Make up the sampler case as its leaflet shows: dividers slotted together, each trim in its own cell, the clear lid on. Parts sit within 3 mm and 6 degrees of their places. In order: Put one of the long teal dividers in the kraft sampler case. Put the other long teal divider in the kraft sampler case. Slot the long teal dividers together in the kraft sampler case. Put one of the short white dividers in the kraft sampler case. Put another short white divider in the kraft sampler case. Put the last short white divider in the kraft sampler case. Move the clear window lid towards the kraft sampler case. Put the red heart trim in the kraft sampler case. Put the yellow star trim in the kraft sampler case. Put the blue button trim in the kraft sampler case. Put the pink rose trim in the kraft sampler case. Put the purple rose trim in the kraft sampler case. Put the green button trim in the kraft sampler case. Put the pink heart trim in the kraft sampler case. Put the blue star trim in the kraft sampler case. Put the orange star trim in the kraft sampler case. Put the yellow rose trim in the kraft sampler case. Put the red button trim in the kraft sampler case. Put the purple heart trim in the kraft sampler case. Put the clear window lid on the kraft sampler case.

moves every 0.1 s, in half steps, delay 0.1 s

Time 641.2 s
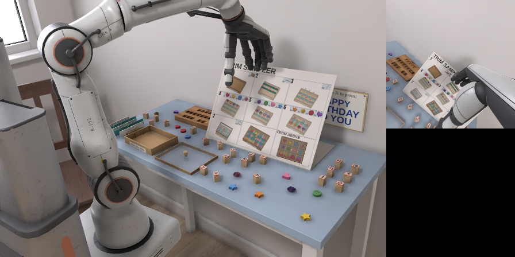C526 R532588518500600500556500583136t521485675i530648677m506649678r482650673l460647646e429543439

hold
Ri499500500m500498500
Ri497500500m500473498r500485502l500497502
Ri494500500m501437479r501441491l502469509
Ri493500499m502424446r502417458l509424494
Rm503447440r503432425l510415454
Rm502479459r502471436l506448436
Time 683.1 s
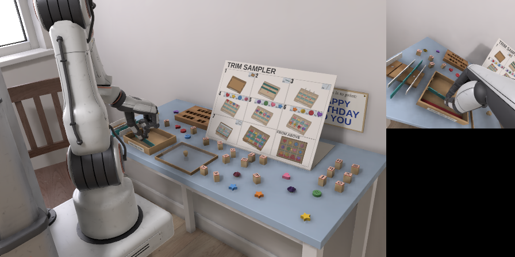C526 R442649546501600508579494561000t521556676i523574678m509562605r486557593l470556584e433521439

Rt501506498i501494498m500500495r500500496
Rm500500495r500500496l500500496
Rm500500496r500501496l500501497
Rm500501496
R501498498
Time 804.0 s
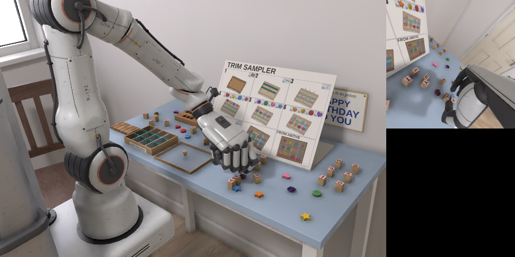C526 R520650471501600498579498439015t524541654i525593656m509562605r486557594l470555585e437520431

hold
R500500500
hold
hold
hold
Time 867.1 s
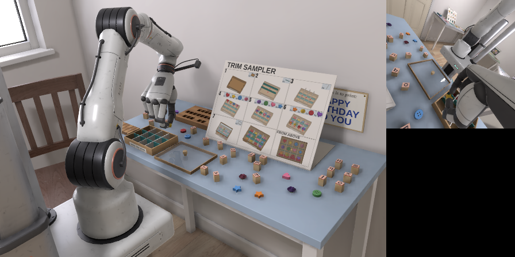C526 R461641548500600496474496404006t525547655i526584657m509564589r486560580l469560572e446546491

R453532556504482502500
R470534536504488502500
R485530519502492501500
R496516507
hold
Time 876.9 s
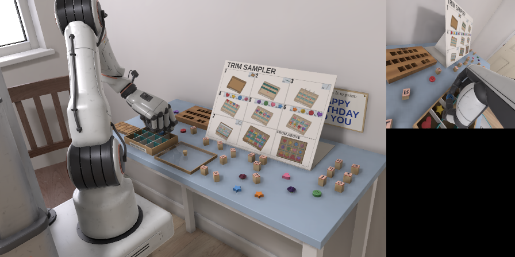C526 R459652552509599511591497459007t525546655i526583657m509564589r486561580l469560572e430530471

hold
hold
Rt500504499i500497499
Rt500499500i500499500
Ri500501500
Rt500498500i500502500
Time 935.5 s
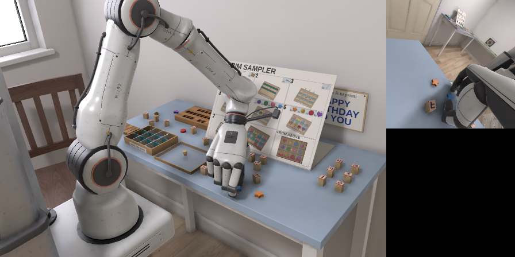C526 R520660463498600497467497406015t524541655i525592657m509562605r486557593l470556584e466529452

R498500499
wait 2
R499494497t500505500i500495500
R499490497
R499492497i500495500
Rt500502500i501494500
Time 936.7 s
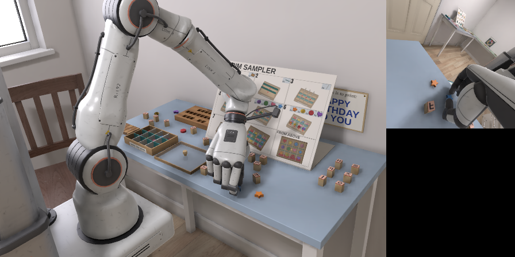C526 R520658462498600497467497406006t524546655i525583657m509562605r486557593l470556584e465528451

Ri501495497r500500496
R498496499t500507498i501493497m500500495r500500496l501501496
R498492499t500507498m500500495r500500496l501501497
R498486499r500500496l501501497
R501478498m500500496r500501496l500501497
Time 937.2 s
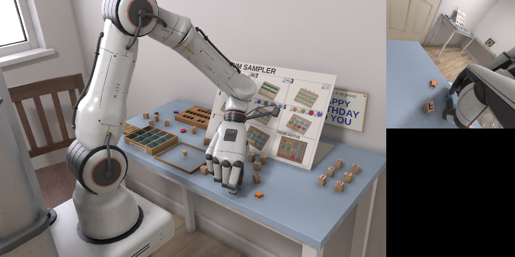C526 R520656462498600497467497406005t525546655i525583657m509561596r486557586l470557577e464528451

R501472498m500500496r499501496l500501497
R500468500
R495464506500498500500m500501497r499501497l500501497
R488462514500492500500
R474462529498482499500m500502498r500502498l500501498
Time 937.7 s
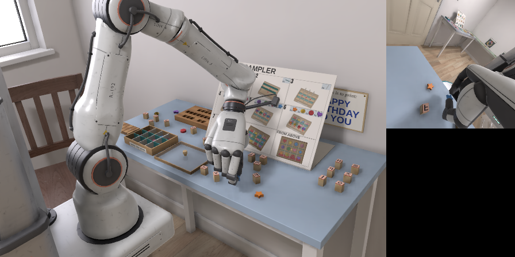C526 R519648464498600498469497405006t525546655i525583657m509562591r486558581l469559573e459526448

R460462547500472500500
R444470568500462500500m500502498r500502499
R433480585500454500500
R426490590500450500500r499502499
R426494590501448503500
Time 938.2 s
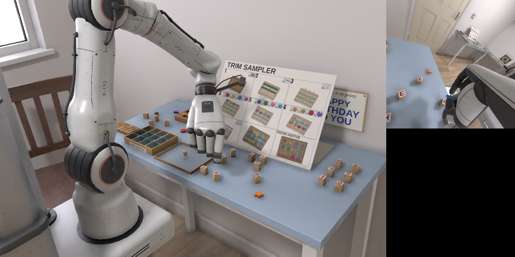C526 R503641483501600496506496400007t525546655i525583657m509564589r486560580l469559572e447523447

R428498591501448503500
R427498593504448502500
R426500590504450502500
R428500591503450504500
R428502591503448504500
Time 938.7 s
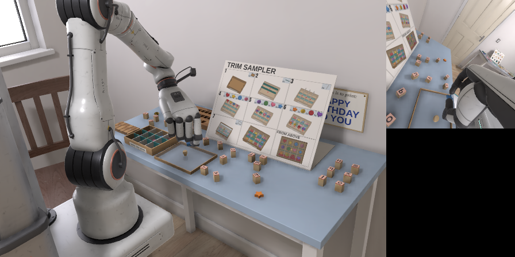C526 R483641509502600496553495415007t525546655i525583657m509564589r485561580l469559572e440523452

R428504591504448502500
R428508591504448502500
R430512587503450504500
R441520575504458502500
R457528557504468502500
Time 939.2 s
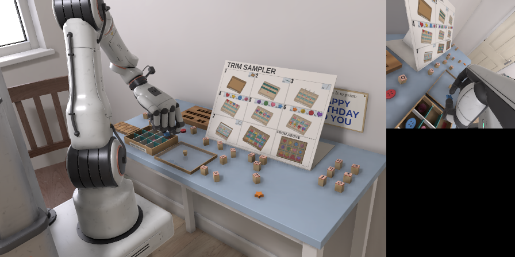C526 R464643532504600497585495448007t525546655i525583657m509564589r485561580l469559572e434526460

R475534534503480504500
R489530517503490504500
R497518505504496502500
R500504500502498501500
hold
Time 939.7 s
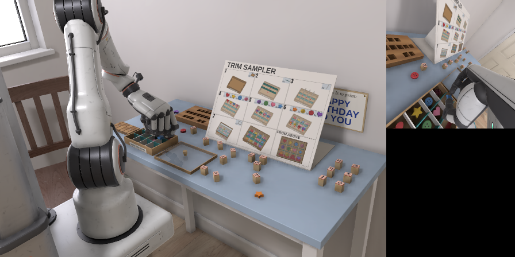C526 R460650538503600497590496457007t525546655i525583657m509564589r485561580l469559572e432528465

hold
hold
hold
R504500497
hold
hold
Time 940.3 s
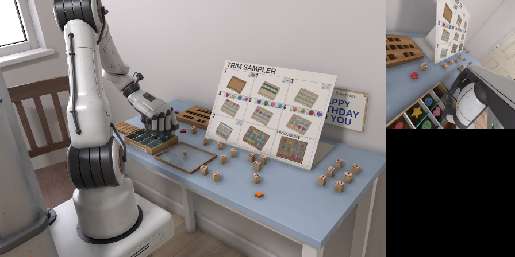C526 R460650538503600498590496457007t525546655i525583657m509564589r485561580l469559572e432528465

hold
R499502497503494499500
R497506496503490499500
R497508496
R499508497500498500500
R501506498
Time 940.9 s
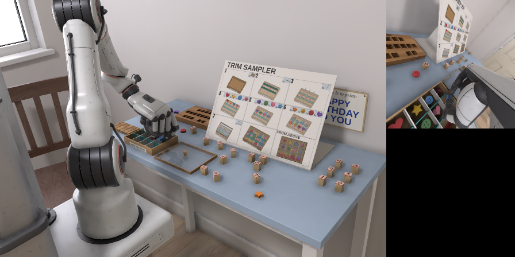C526 R460651537503600499592496461007t525546655i525583657m509564589r485561580l469559572e432527464

R501502498
R501500498
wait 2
R499500497
R498500499500498500500
hold
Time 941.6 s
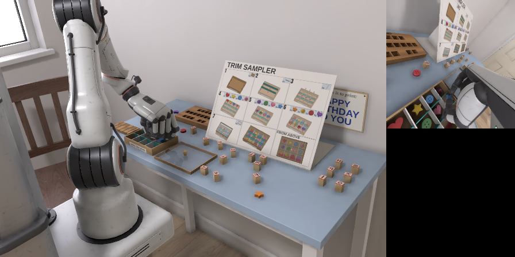C526 R460652537503600499592496462007t525546655i525583657m509564589r485561580l469559572e432527464

hold
hold
R499498497t500504499i501497499
Rt500499500i500499500
Ri500501500
R501498498t500498500i500502500
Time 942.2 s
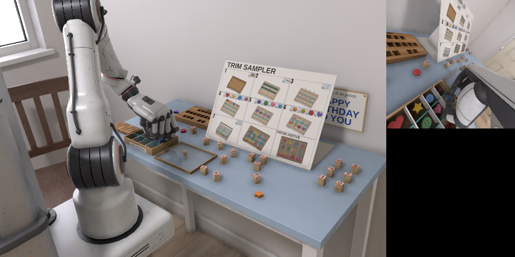C526 R459652537503600499592496462007t525545655i525583657m509564589r485561580l469559572e432527464

R501492498t500497500i499505500m500499502r500499501l500499501
R501486498t500494500i499509500m500499507r501496504l501498505
R501476498t500496499i499507499m500497511r500497509l500498504
R504470497m500498511l501498507
R515480485500494504500m499500508r500500505l500499505
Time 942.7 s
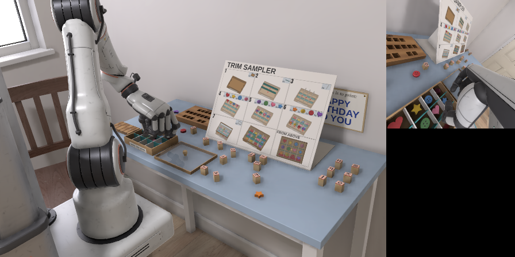C526 R460648537503600499592496462016t525540654i524592656m509561600r486557588l469557578e432526461

R527498469500486509500t500501500m499501505r500500503l500500504
R546506452500478513500r500500503l501500502
R559504438498472517500m500500502r500500503l501500502
R572498422501464521500r500500503l501500502
R578494415502460522500l500500502
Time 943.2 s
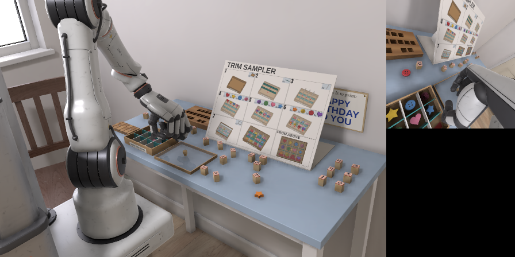C526 R472648524489599497598510485015t525541654i524593656m509562605r486557593l469556583e436521442

R579490413503462520500l501499501
R576488420503464515500l501499501
R573486425503466511500
R570486431503468508500
R567486436503470504500
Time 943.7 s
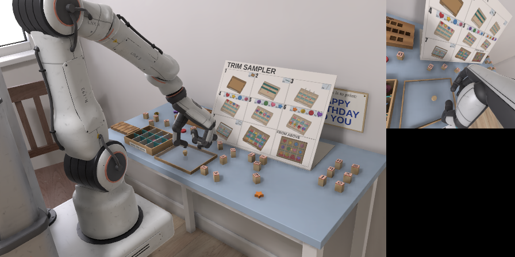C526 R492646503475597494595526519015t525541654i524593656m509562605r486557594l470555584e430521422

R566486438502470501500
R565488437503472499500
R561492439504474497500
R556496441502474496500
R553500442503476495500
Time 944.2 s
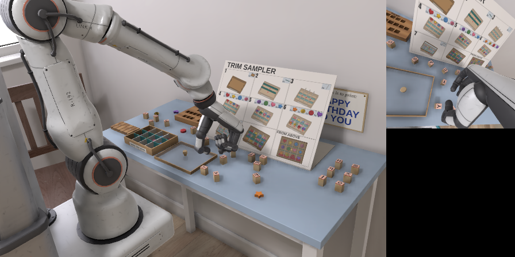C526 R509643486476597490586526545015t525541654i524593656m509562605r486557594l470555584e425521422

R549504440505476494500
R547506441505478494500
R543510443505480491500
R542514445506482489500
R542516445506484489500
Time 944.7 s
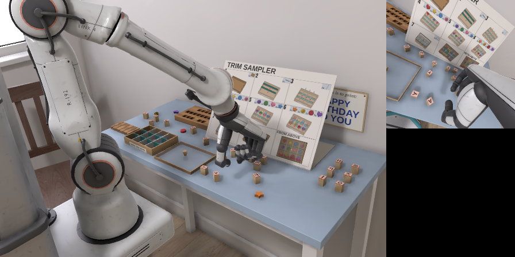C526 R522646470484598492576517562015t525541654i524593656m509562605r486557594l470555584e427521427

R541514447508484489500
R540510449509486487500
R540506449511488483500
R537512456511490483500
R529526466507494486500
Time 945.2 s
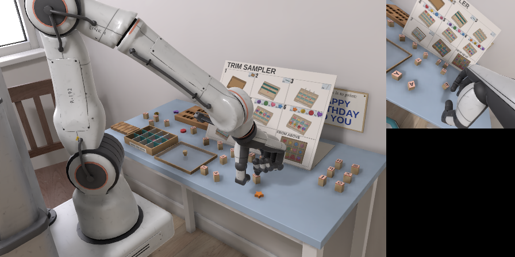C526 R534649457497600501569501572015t525541654i524593656m509562605r486557594l470555584e436520429

R520536474505496491500
R511534483501498494500
R506524492
R501510498
hold
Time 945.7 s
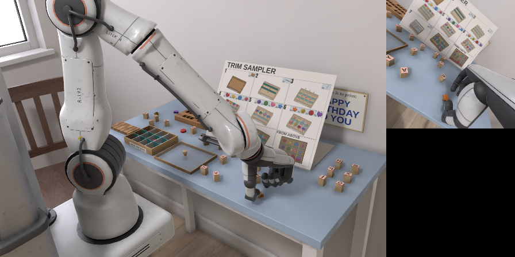C526 R538656453502600503568496573015t525541654i524593656m509562605r486557594l470555584e445521429

R498498499
hold
R496502503
R492502507500502500500
R489506508498504499500
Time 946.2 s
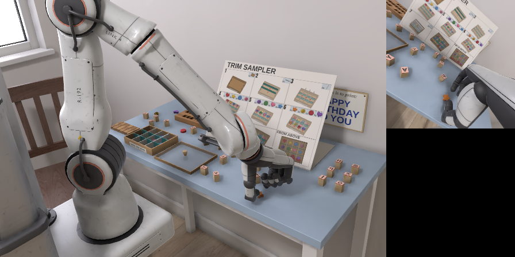C526 R537656454502600503568497573015t525541654i524593656m509562605r486557594l470555584e444521429

R494510503
R499514502
R500512500
R500510500
R498506499
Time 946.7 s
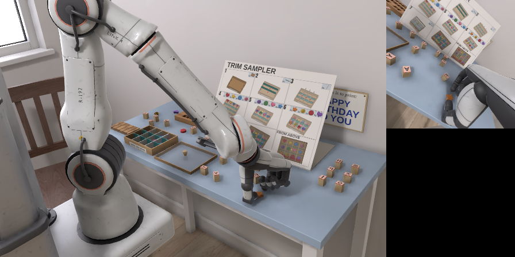C526 R536659455503600502569497572015t525541654i524593656m509562605r486557594l470555584e446521429

R498504499
R500502500
hold
hold
R500494500t500502500i500498500
R502490501t500504500i501496500
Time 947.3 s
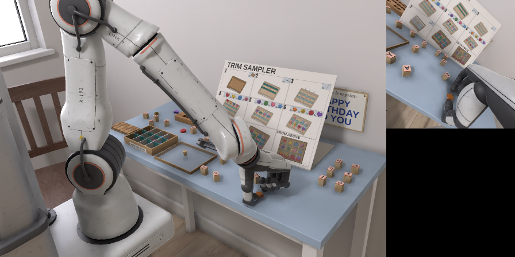C526 R536660454503600502569497572015t525541654i524593656m509562605r486557594l470555584e446521429

R502492501i501495500
Rt500503500i501495500
Rt500502500i500495500
Rt500502500i500495500
Rt500503500i500495500
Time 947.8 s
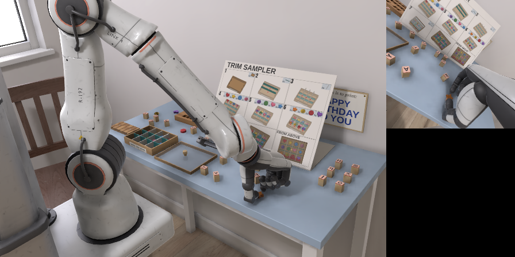C526 R536659455503600502569497572007t525546654i525586656m509562605r486557594l470555584e445521429

Rt500503500i501495500
Rt500500499i500499499
Rt500503498i500497498m500500497r500500497l500501498
R500498500t500505497i500495497m500499495r500500496l501500496
R500492500r500500496l501501496
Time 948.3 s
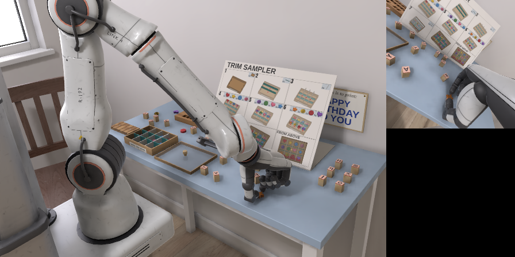C526 R536659455503600502569497572006t525546654i525584656m509562604r486557592l470556583e445521429

R500484500t500506498i501494498m500500495r500500496l501501496
R500478500m500500495r500500496l501501496
R500472500m500500496r500501496l500501497
R499468502i501494497m500500496r500501496l500501497
R496464507502498501500m500500496r500501496l500501497
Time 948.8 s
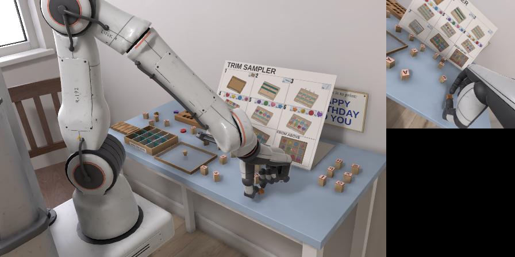C526 R536652455503600502569497572005t525546655i525584657m509561595r486558585l470558577e439520429

R493462517m500500496r500501496l500501497
R488454532502498501500m500501497l500501497
R479448550501496503500m500501497r499502498
R462458573496496507500
R450474591493496510500m500502498r499502498
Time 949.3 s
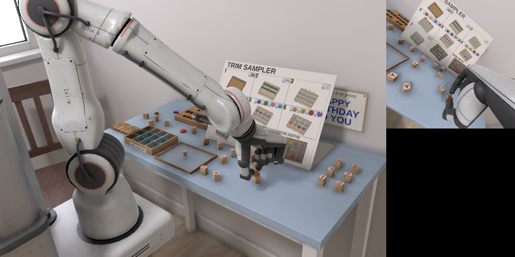C526 R532641464501600502568497574005t525546655i525584657m509562590r486559581l469559573e427521429

R444486599491496509500
R439490599493496510500
R435492599494496511500
R433492598495498509500
R428494595497498505500
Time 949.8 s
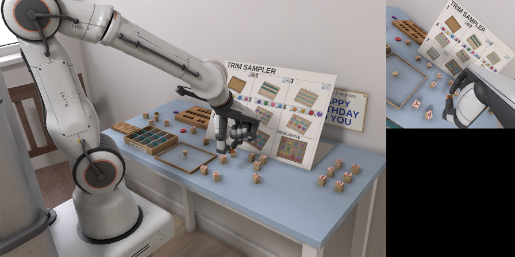C526 R515638490493600493565510576006t525546655i525584657m509564589r485561580l469559572e424521423

R423494591498498504500
R417496585498500504500
R415498582
R408500576502500501500
R404500572
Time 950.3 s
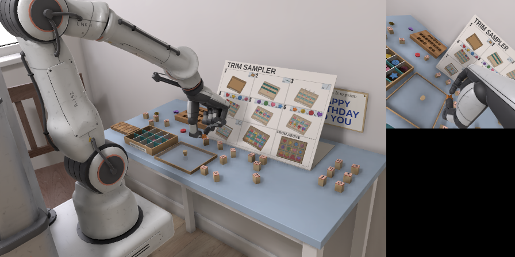C526 R494637513492599490564513575006t525546655i525584657m509564589r485561580l469559572e427521418

R400502565504502500500
R397504564507502499500
R399506560507502499500
R397510559507502499500
R397514559506500497500
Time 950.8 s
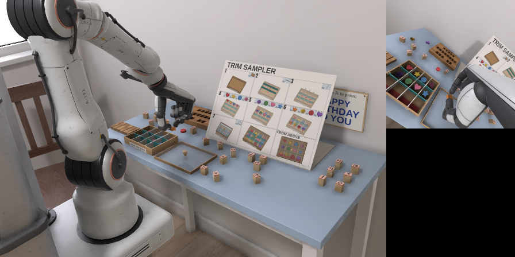C526 R464638533496600494566507575006t525546655i525584657m509564589r485561580l469559572e433521420

R398518557506502497500
R401520556509502496500
R404524554509502496500
R419532543508502497500
R439540531505502498500
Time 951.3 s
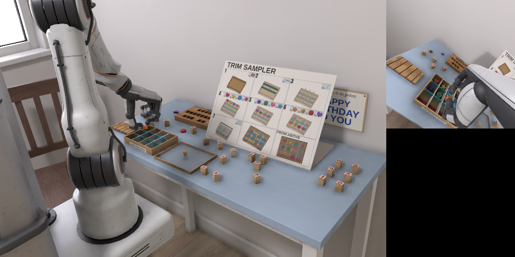C526 R440642548502600500567499574006t525546655i525584657m509564589r485561580l469559572e433521438

R461536518
R479528509502500501500
R491514504
hold
hold
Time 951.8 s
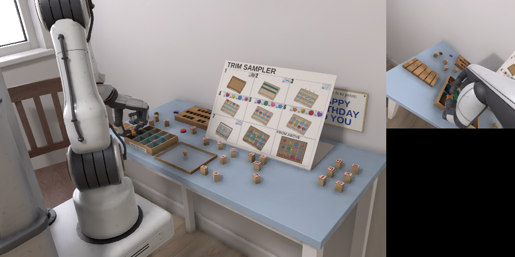C526 R432650552503600502568496573006t525546655i525584657m509564589r485561580l469559572e431522445

hold
R498502499502494501500
R496506500501490503500
R498508499
R501508498500498500500
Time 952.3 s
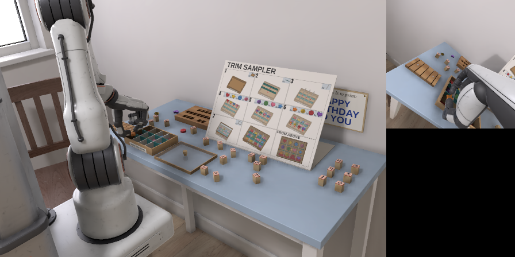C526 R431651552502600503564497576006t525546655i525584657m509564589r485561580l469559572e431522445

R501506498
R501504498
hold
hold
hold
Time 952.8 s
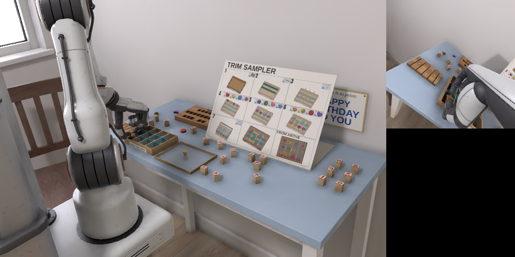C526 R431652552502600503564497577006t525546655i525584657m509564589r485561580l469559572e431522446

Rt500503499i501497498
Rt500501500i500499500
Rt500499500i500501500
Rt500498500i500502500
R501492498t500497500i500503500
R501486498t500493500i499508500m500498507r500497504l500499502
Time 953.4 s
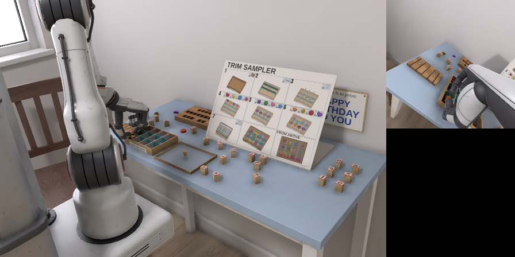C526 R431652552502600503564497577008t525545655i525585657m509564589r485561580l469559572e431522446

R501474498t500496500m500499508r500497509l501497508
R502468501m500499508r500497509l501498505
R504476513497494501500m500500509r500500503
R508488527495488502500m500499508r500500503l501498504
R512494542494482503500m500500506r500500503
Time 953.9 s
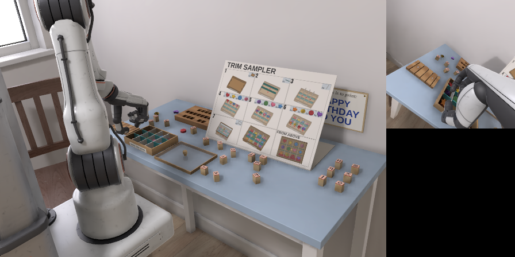C526 R432646555501600501561499579016t525540655i524593657m509562603r486557588l469556579e432522444

R514492555493476505500
R516492565493472505500r500500503l500500502
R519492571495470504500l500501502
R521492572497468505500r500500502
R520492569498470504500
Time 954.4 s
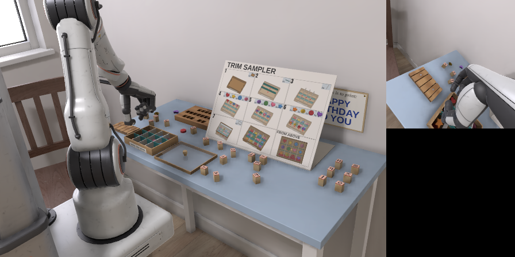C526 R435645571499600493541507591016t525540655i524593657m509562605r486557593l469555584e434525457

R519494568501470503500
R518498566501470503500
R519498564501472503500
R518500561503472504500
R519500559502472505500
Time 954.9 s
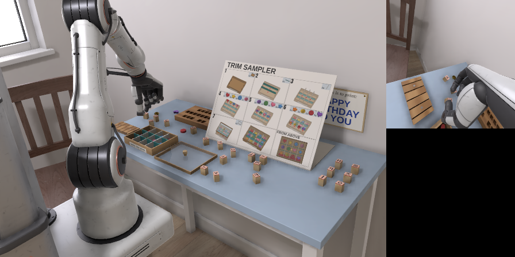C526 R440645589499600490513510599016t525540655i524593657m509562605r486557594l469555584e438531472

R518502557501472507500
R519504559504470509500
R520506558504468513500
R522506557504466518500
R525508556507464522500
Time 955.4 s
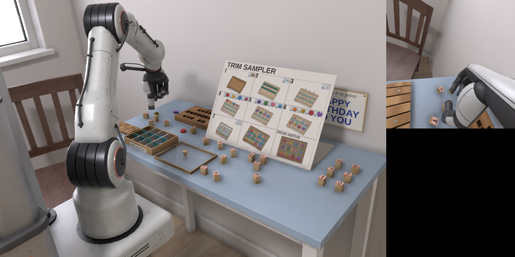C526 R445646606494599490483509598016t525540655i524593657m509562605r486557594l469555584e446543488

R522514548508468524500
R519518537508472524500
R511520522507478522500
R506522510504486518500
R501514503503494511500
